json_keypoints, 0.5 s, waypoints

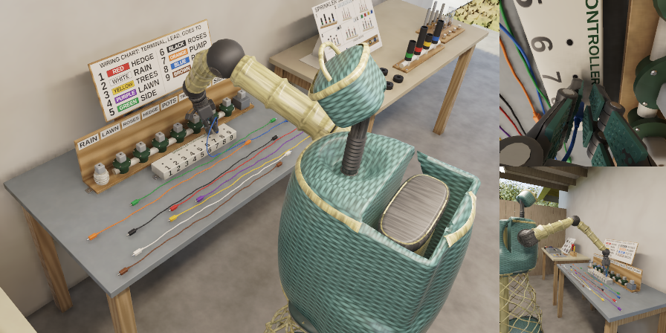R 813 -409 73, -15 -28 -95, 86 -50 1, 12. Base. Camera -266 944 1355, 41 -64 -65, -82 -58 5
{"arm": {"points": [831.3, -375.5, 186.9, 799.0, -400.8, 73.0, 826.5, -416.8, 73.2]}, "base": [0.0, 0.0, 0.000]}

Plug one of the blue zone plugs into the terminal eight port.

{"arm": {"points": [830.7, -376.8, 173.8, 804.0, -404.0, 59.5, 821.5, -414.1, 59.6]}}
